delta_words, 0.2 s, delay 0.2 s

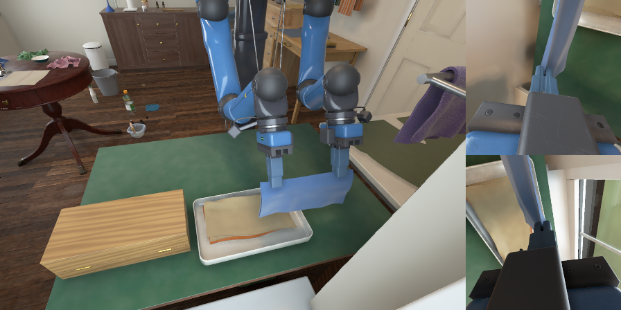R 114 389 338, 12 85 -51, 19 -53 -83, 2. L 285 390 377, 11 85 -51, -19 52 83, 2. Base. Camera 569, 2 67 74, 100 -3 0

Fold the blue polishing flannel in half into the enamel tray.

R left 54 down 2 near 27 tipaway 0 close 2 L left 54 down 1 near 25 tipaway 0 close 2 B500500500
